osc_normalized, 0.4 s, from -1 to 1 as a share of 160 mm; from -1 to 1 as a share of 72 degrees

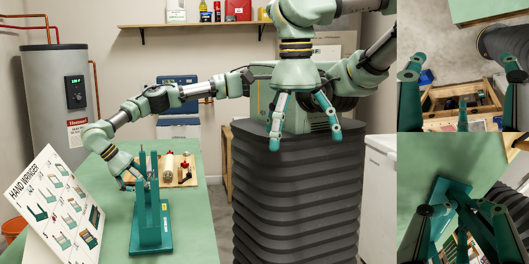R 493 -188 80, -61 17 -77, -75 20 63, 27, tips 0 -20 145, 20 10 146, -20 10 146. L 317 412 367, 0 0 -100, 0 -100 0, 142, tips 0 82 147, 71 -41 147, -71 -41 147. Base. Camera 747 994 539, -36 -91 -22, -93 37 -3

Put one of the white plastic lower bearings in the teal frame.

[-0.003, 0.000, 0.014, 0.000, 0.000, 0.000, 0.55, 0.000, -0.019, -0.002, 0.038, 0.018, 0.009, -0.044, 0.019, 0.009, 0.000, 0.000, 0.000, 0.000, 0.000, 0.000, -1.00, 0.000, 0.000, 0.000, 0.000, 0.000, 0.000, 0.000, 0.000, 0.000, 0.000, 0.000, 0.000]
